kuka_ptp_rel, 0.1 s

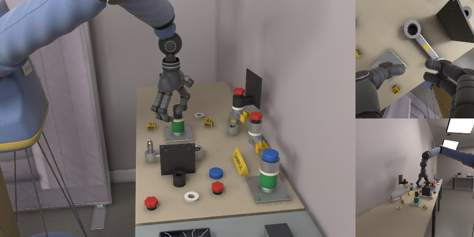R joints 126 37 -125 123 -65 17 -49, 640 -190 144, 0 0 -100, -76 -64 0, 38, tips 0 -31 158, 15 30 160, -15 30 160. Torso joints 651. Base. Camera 447 -1354 712, 16 88 -44, 98 -19 -3

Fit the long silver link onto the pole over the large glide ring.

PTP_REL {A1 0.40, A2 0.74, A3 -0.92, A4 0.45, A5 0.36, A6 -0.20, A7 -7.90}
